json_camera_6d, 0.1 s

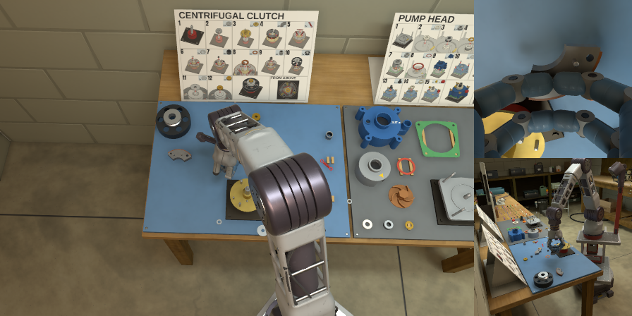R -24 20 1226, 0 40 92, 35 -86 38, 0, tips 18 -7 130, 18 8 130, -18 5 129, -18 -5 129. Base. Camera 1199, 0 -40 -92
{"arm": {"position": [-0.024, 0.020, 1.226], "rotation": [-0.938, -0.319, 0.138, 0.347, -0.858, 0.379], "gripper": 0.000, "thumb": [0.018, -0.007, 0.130], "index": [0.018, 0.008, 0.130], "middle": [-0.018, 0.005, 0.129], "ring": [-0.018, -0.005, 0.129]}, "base": [0.000, 0.000, 0.000]}

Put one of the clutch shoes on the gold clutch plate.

{"arm": {"position": [-0.019, 0.028, 1.205], "rotation": [-0.816, -0.531, 0.230, 0.578, -0.746, 0.330], "gripper": 0.000, "thumb": [0.018, 0.006, 0.120], "index": [0.018, -0.013, 0.114], "middle": [-0.018, -0.016, 0.114], "ring": [-0.018, 0.015, 0.114]}, "base": [0.000, 0.000, 0.000]}
